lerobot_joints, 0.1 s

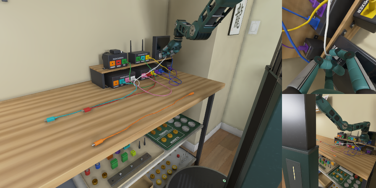R joints 55 42 60 2 -98 -32, 477 -469 142, 65 -27 -71, 66 -28 70, 16, tips 0 29 106, 8 5 150, -8 5 150. Torso joints 769. Base. Camera 137 682 370, 38 -82 -42, -90 -43 1
{"j1.pos": 55.3, "j2.pos": 42.4, "j3.pos": 59.7, "j4.pos": 2.5, "j5.pos": -98.5, "j6.pos": -32.2, "grip.pos": 11, "thumb_x.pos": 0.0, "thumb_y.pos": 29.5, "thumb_z.pos": 106.5, "index_x.pos": 8.4, "index_y.pos": 4.9, "index_z.pos": 149.6, "middle_x.pos": -8.1, "middle_y.pos": 4.7, "middle_z.pos": 149.7, "t1.pos": 769.1, "forward.pos": 0.0, "left.pos": 0.0, "turn_left.pos": 0.0}

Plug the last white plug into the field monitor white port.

{"j1.pos": 55.1, "j2.pos": 42.7, "j3.pos": 59.5, "j4.pos": 2.7, "j5.pos": -97.9, "j6.pos": -32.1, "grip.pos": 19, "thumb_x.pos": 0.0, "thumb_y.pos": 29.5, "thumb_z.pos": 105.5, "index_x.pos": 17.4, "index_y.pos": 9.9, "index_z.pos": 148.6, "middle_x.pos": -17.1, "middle_y.pos": 9.7, "middle_z.pos": 148.8, "t1.pos": 769.1, "forward.pos": 0.1, "left.pos": 0.0, "turn_left.pos": 0.0}
